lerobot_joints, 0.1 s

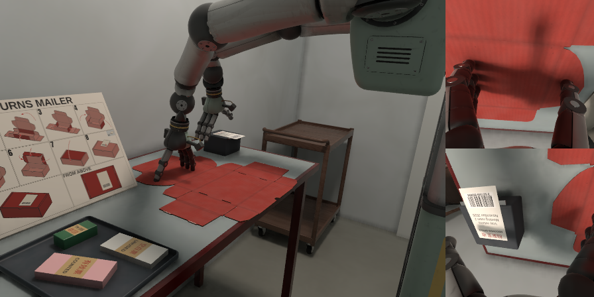R joints 88 13 -119 51 -75 5 43, 654 -251 105, 1 -26 -97, 5 96 -26, 126, tips 0 -103 125, 23 102 129, 0 101 130, -23 101 130. L joints 79 0 -118 50 -55 3 53, 642 32 19, 14 -3 -99, 4 100 -2, 126, tips 0 76 145, 23 -75 146, 0 -74 147, -23 -74 147. Torso joints 818. Base. Camera -17 865 407, 48 -83 -28, -86 -51 6
{"right_j1.pos": 88.1, "right_j2.pos": 13.2, "right_j3.pos": -118.9, "right_j4.pos": 51.0, "right_j5.pos": -74.8, "right_j6.pos": 4.5, "right_j7.pos": 43.2, "right_grip.pos": 100, "right_thumb_x.pos": 0.0, "right_thumb_y.pos": -102.5, "right_thumb_z.pos": 125.3, "right_index_x.pos": 23.0, "right_index_y.pos": 102.1, "right_index_z.pos": 128.7, "right_middle_x.pos": 0.0, "right_middle_y.pos": 100.7, "right_middle_z.pos": 129.6, "right_ring_x.pos": -23.0, "right_ring_y.pos": 100.8, "right_ring_z.pos": 129.6, "left_j1.pos": 79.2, "left_j2.pos": 0.2, "left_j3.pos": -118.2, "left_j4.pos": 49.7, "left_j5.pos": -55.1, "left_j6.pos": 3.4, "left_j7.pos": 52.8, "left_grip.pos": 100, "left_thumb_x.pos": 0.0, "left_thumb_y.pos": 76.0, "left_thumb_z.pos": 145.1, "left_index_x.pos": 23.0, "left_index_y.pos": -74.8, "left_index_z.pos": 146.4, "left_middle_x.pos": 0.0, "left_middle_y.pos": -74.1, "left_middle_z.pos": 146.5, "left_ring_x.pos": -23.0, "left_ring_y.pos": -74.1, "left_ring_z.pos": 146.5, "t1.pos": 818.0, "forward.pos": 0.0, "left.pos": 0.0, "turn_left.pos": 0.0}

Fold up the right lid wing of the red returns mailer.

{"right_j1.pos": 86.6, "right_j2.pos": 8.6, "right_j3.pos": -126.5, "right_j4.pos": 42.5, "right_j5.pos": -76.6, "right_j6.pos": 5.7, "right_j7.pos": 39.7, "right_grip.pos": 100, "right_thumb_x.pos": 0.0, "right_thumb_y.pos": -102.2, "right_thumb_z.pos": 125.5, "right_index_x.pos": 23.0, "right_index_y.pos": 102.1, "right_index_z.pos": 128.7, "right_middle_x.pos": 0.0, "right_middle_y.pos": 102.2, "right_middle_z.pos": 127.6, "right_ring_x.pos": -23.0, "right_ring_y.pos": 102.3, "right_ring_z.pos": 127.5, "left_j1.pos": 78.3, "left_j2.pos": 0.0, "left_j3.pos": -118.7, "left_j4.pos": 48.8, "left_j5.pos": -54.2, "left_j6.pos": 3.3, "left_j7.pos": 52.3, "left_grip.pos": 93, "left_thumb_x.pos": 0.0, "left_thumb_y.pos": 68.5, "left_thumb_z.pos": 148.4, "left_index_x.pos": 23.0, "left_index_y.pos": -57.0, "left_index_z.pos": 151.3, "left_middle_x.pos": 0.0, "left_middle_y.pos": -74.1, "left_middle_z.pos": 146.5, "left_ring_x.pos": -23.0, "left_ring_y.pos": -74.1, "left_ring_z.pos": 146.5, "t1.pos": 817.1, "forward.pos": 0.0, "left.pos": 0.0, "turn_left.pos": 0.0}
